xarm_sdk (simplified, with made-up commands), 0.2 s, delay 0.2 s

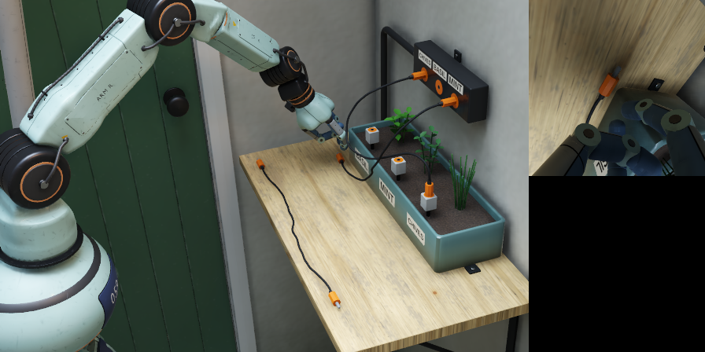R 589 345 55, 49 4 -87, 87 9 49, 21, tips 0 28 101, 12 7 146, -12 7 147. Camera 402 -1213 985, 0 84 -54, 99 -6 -8
arm.set_servo_cartesian([588.9, 345.3, 55.0, 150.5, 0.6, 95.5])
arm.set_gripper_position(126)
arm.move_thumb(0.0, 28.1, 100.7)
arm.move_index(11.8, 6.9, 146.3)
arm.move_middle(-11.9, 7.2, 146.5)

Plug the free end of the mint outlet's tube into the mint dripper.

arm.set_servo_cartesian([587.3, 344.1, 24.5, 150.4, 0.5, 95.4])
arm.set_gripper_position(122)
arm.move_thumb(0.0, 27.0, 99.1)
arm.move_index(12.1, 7.3, 146.5)
arm.move_middle(-12.2, 7.4, 146.6)
